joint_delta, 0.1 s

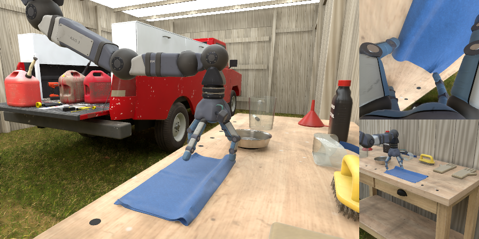R joints -7 56 44 0 -100 -161, 564 67 136, 0 0 -100, -98 21 0, 110, tips 0 -63 147, 115 0 129, 0 63 147, -115 0 129. Torso joints 384. Base. Camera 770 -535 347, -44 88 -19, 89 45 1

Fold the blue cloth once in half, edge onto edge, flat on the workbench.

R501487504486513513501t500500500i500500500m500500500r500500500 B500500500
